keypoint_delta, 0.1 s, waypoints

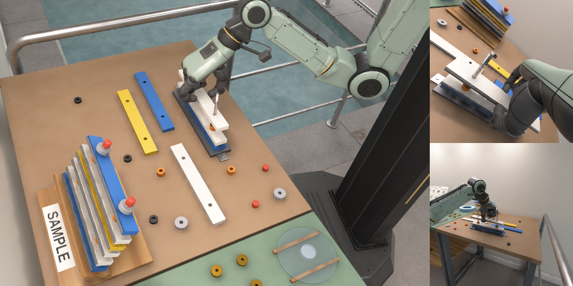R 30 732 791, -1 100 3, -91 0 -42, 17, tips 23 31 129, 23 80 130, 8 54 75, -14 52 68. Base. Camera 812, 7 75 66, 100 -9 0

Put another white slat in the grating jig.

R498514504490500486518500498t499504498i501494498m500499501r500500500
